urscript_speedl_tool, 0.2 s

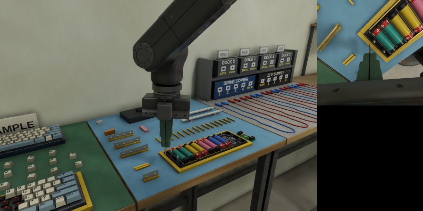R 14 272 486, -2 100 -1, 99 2 -17, 1. Base. Camera 337, -1 34 94, 100 2 0

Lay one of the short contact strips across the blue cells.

speedl(in_tool([0.074, 0.176, -0.006, 0.08, -0.01, -2.11]), a=5)
rq_move(254)
set_base([0.000, 0.000, 0.00])
